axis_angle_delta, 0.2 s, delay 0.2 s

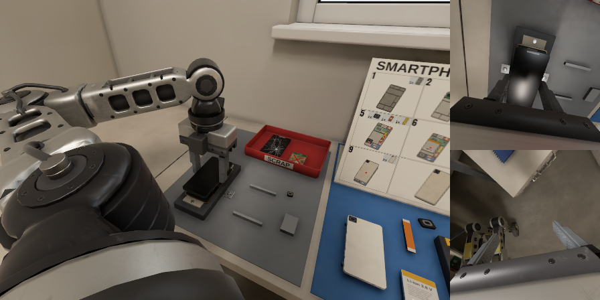R 283 -402 146, 0 0 -100, 0 -100 0, 110. L 229 432 52, 0 0 -100, 56 -83 0, 59. Base. Head 62 34. Camera 81 78 373, 39 73 -56, 88 -47 0

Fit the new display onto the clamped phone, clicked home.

right position: 0.0 0.0 0.0
left position: 0.0 -0.1 -0.5; rotation: -0.95 0.01 -0.32 0.1; gripper: 4.9
base: 0.0 0.0 0.0
